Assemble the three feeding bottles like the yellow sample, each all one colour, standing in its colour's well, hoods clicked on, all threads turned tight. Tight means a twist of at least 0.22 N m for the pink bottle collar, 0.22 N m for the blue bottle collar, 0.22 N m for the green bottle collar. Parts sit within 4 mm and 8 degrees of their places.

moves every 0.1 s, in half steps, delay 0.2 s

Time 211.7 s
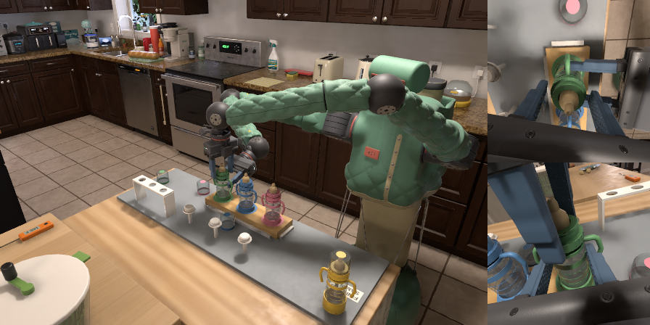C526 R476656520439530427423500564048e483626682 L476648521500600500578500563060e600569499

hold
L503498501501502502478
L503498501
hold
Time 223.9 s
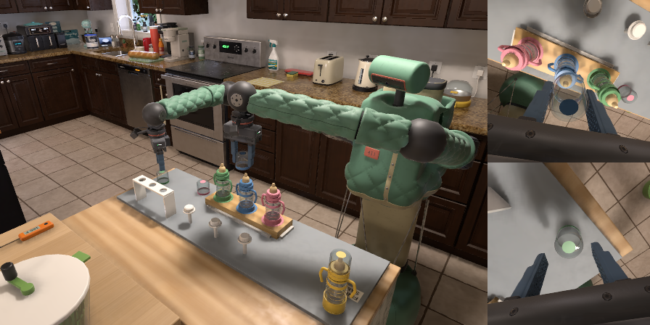C526 R412660563500600500466500594064e481613670 L495627501500600500413500550046e615591461

L506536504
L505524502
L504514500
L503506501
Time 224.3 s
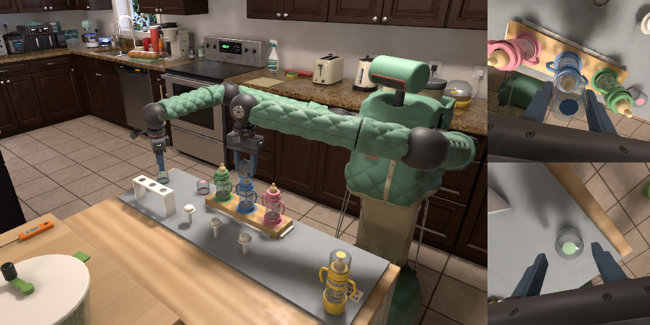C526 R412660563500600500466500594064e481613670 L497637502500600500413500550046e616595459

hold
L503498501
hold
hold
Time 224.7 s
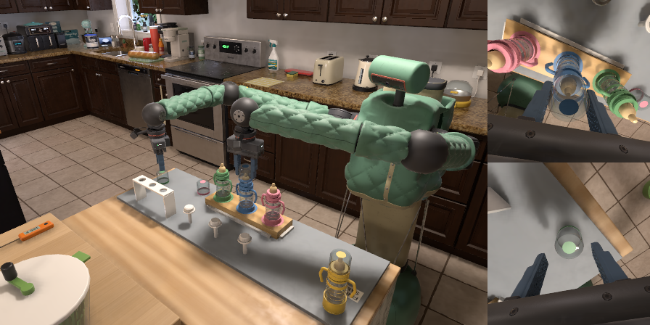C526 R412660563500600500466500594064e481613670 L497639503500600500413500550047e616596458

R504514500 L504500500
R504534500 L506504499
R504550503 L504506498
R503552501e493512486
R503548501e495506485 L503500501
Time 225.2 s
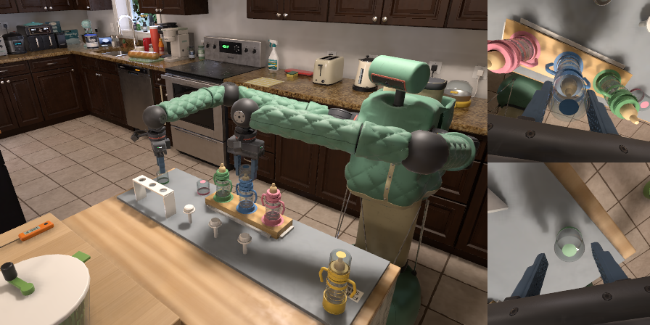C526 R412664563500600500466500594064e481615670 L497640502500600500413500550048e616597458

R503530501e495506485 L505500502
R505512502e492508484 L504502500
R504502500 L503502501
hold
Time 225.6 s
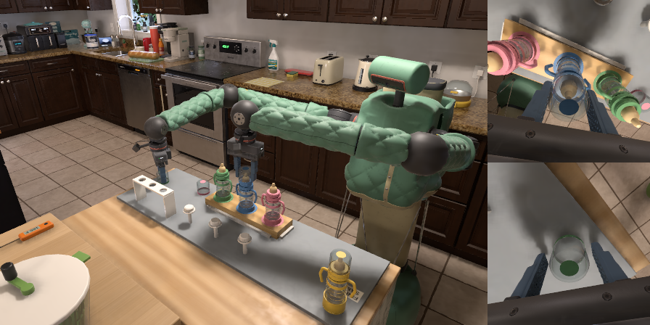C526 R412674563500600500466500594064e480617671 L497641502500600500413500550048e616598457

R503496501
hold
R503494501
hold
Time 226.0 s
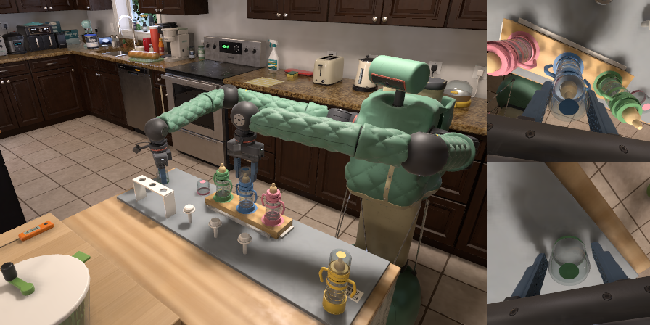C526 R412675563500600500466500594064e480618671 L497642502500600500413500550048e616598457

L504498500
hold
R503494501
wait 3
L503502501
L503508501
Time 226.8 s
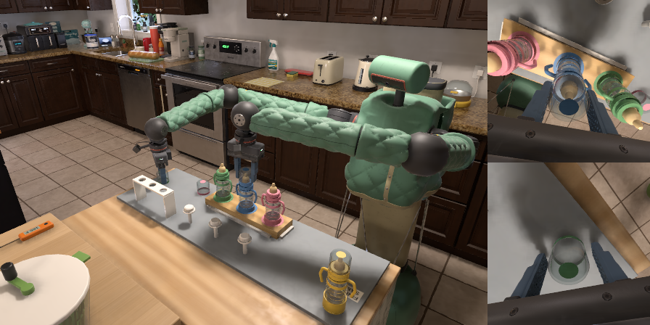C526 R412675563500600500466500594064e480617671 L497642502500600500413500550048e616598457

L503512501
L504512500
L504514500
L503516501
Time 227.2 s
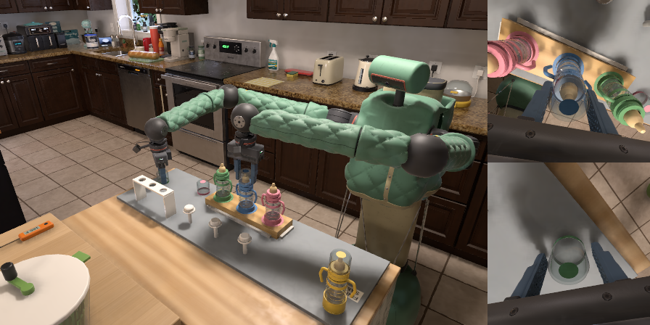C526 R412675563500600500466500594064e480617671 L497644502500600500413500550048e616598457

L502518499
L502516499
L503508501
L503500501
